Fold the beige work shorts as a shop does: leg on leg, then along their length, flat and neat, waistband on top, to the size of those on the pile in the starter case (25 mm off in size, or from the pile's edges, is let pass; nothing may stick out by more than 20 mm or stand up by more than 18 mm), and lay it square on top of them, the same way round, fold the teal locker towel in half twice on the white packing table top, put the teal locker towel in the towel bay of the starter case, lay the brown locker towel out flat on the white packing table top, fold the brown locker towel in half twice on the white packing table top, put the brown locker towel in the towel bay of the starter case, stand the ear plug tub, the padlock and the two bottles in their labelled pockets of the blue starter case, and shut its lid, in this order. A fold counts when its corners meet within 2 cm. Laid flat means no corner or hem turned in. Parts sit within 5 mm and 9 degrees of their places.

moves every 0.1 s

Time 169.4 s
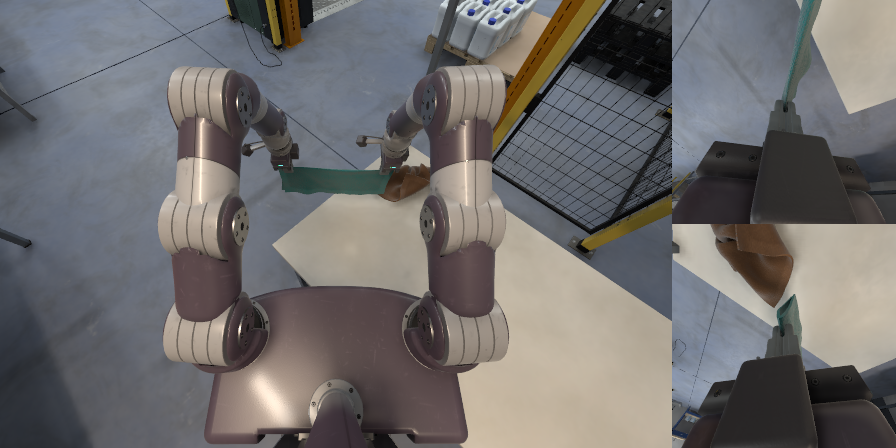C562 R537668388498598521499521402004e541560328 L462668388502598521499521402004e457560328 E500562

hold
hold
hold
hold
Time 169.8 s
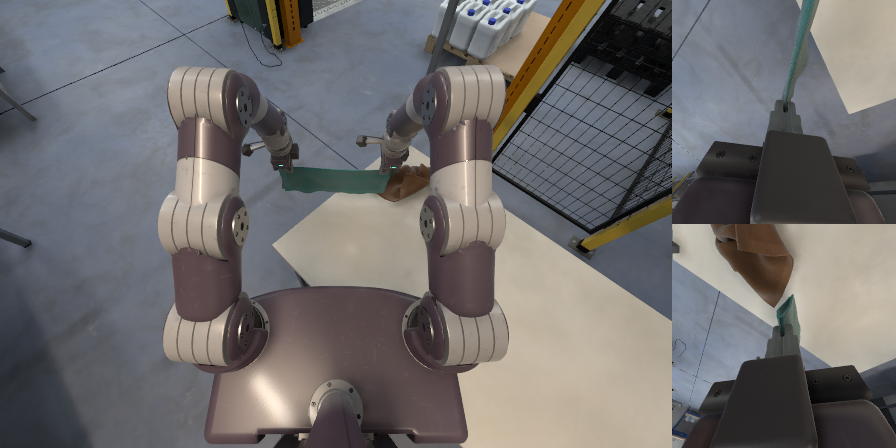C562 R537668388498598521499521402004e541560328 L462668388502598521499521402004e457560328 E500562

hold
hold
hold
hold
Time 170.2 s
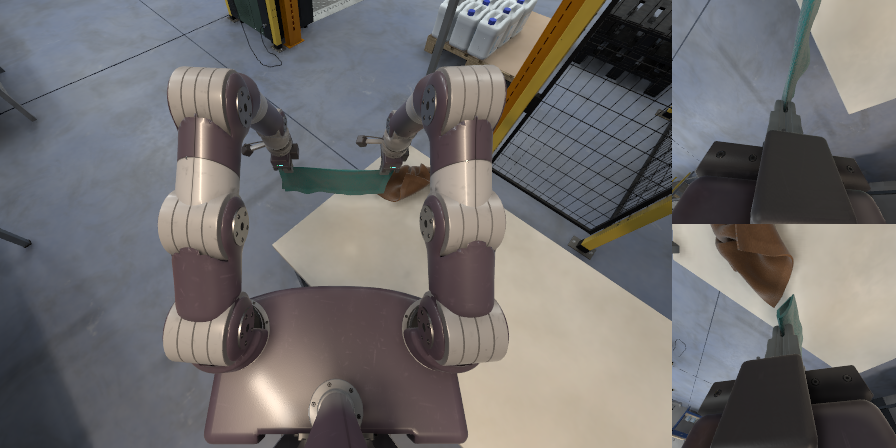C562 R537668388498598521499521402004e541560328 L462668388502598521499521402004e457560328 E500562

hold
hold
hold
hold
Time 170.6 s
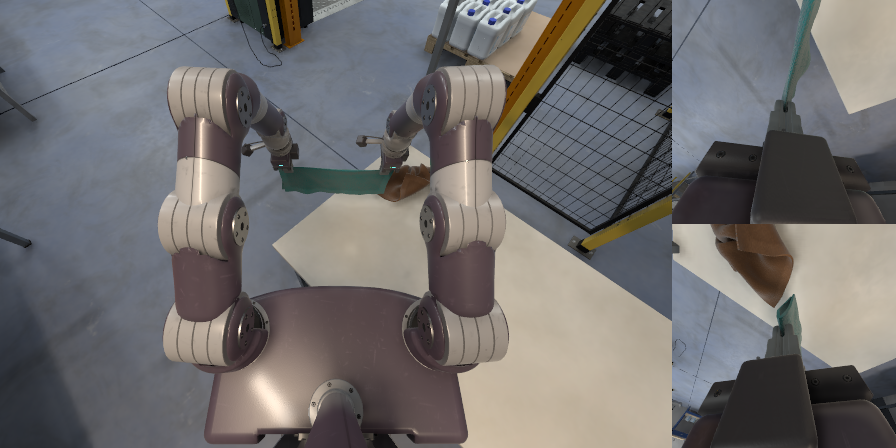C562 R537668388498598521499521402004e541560328 L462668388502598521499521402004e457560328 E500562

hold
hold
B500500498
B498498491
B496494480
